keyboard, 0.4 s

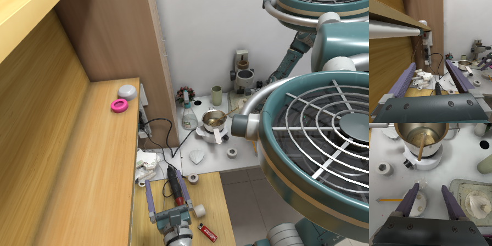R 179 789 781, -54 84 2, 4 0 100, 60. L -128 561 344, -28 0 96, 96 0 28, 80. Camera 852, -9 70 71, 99 12 0

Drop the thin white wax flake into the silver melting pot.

R> a8 f12 s27 q6 l4
